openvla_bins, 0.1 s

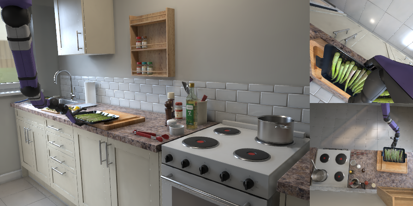R -482 94 1781, 80 -11 59, 2 99 16, 86, tips 16 -2 122, 21 100 120, 4 98 123, -12 99 119, -28 96 101. Base. Camera 1345, -2 -99 -16

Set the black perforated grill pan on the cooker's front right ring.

128 128 128 128 128 128 213 128 129 128 128 127 128 128 127 128 128 127 128 128 127 129 128 128 128
